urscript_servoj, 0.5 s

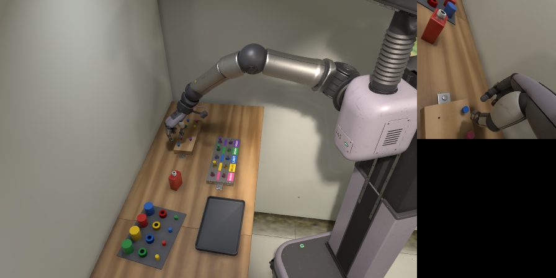R joints 113 12 -30 72 -91 42 76, 597 -350 69, 4 1 -100, 96 26 4, 12, tips 12 22 104, 13 56 106, 6 36 62, -8 34 55. Torso joints 817. Base. Camera 611 619 889, -11 -74 -66, -98 20 -6
servoj([1.9684, 0.2071, -0.5314, 1.2562, -1.5815, 0.7328, 1.3291])
rq_move(218)
set_thumb([0.012, 0.022, 0.104])
set_index([0.013, 0.056, 0.106])
set_middle([0.006, 0.036, 0.062])
set_ring([-0.008, 0.034, 0.055])
set_torso([0.817])
set_base([0.000, 0.000, 0.0000])

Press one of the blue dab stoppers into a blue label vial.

servoj([1.9170, 0.2259, -0.4884, 1.2595, -1.5173, 0.7008, 1.2416])
rq_move(229)
set_thumb([0.013, 0.024, 0.105])
set_index([0.012, 0.054, 0.105])
set_middle([0.005, 0.036, 0.062])
